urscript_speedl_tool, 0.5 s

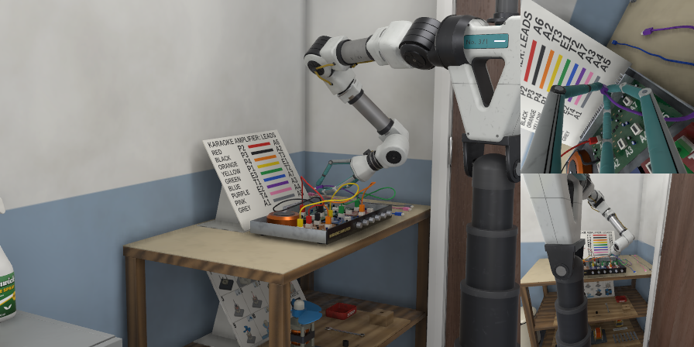R 198 417 2469, -73 48 48, 40 88 -27, 5, tips 0 -17 199, 4 2 199, -4 2 199. Base. Camera 1345, 0 15 99, 100 0 0

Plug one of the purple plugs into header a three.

speedl(in_tool([0.000, 0.000, 0.000, 0.00, 0.00, 0.00]), a=5)
rq_move(251)
set_thumb([0.000, 0.000, 0.000])
set_index([0.000, 0.000, 0.000])
set_middle([0.000, 0.000, 0.000])
set_base([0.000, 0.000, 0.000])
